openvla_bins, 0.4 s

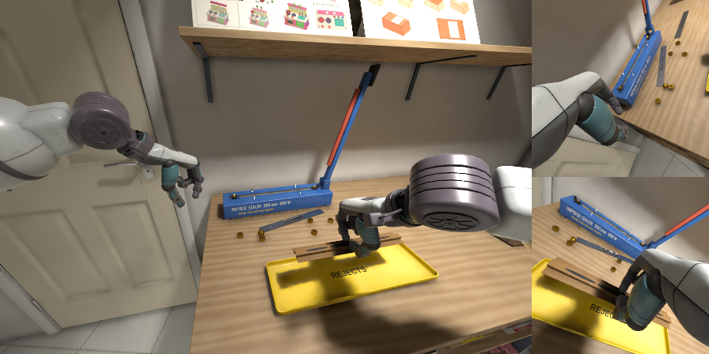R 210 167 443, 0 89 46, -14 -46 88, 0, tips 24 42 133, 27 71 136, 9 55 79. L -222 56 504, 1 90 44, -49 38 -78, 14, tips 21 -34 153, 23 -83 154, 8 -54 93. Base. Head 14 26. Camera 450, 0 -90 -44

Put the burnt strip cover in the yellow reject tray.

139 170 130 127 130 129 1 128 128 128 128 128 128 128 128 128 128 128 128 128 128 128 30 128 128 128 128 128 128 128 128 128 128 128 128 128 128
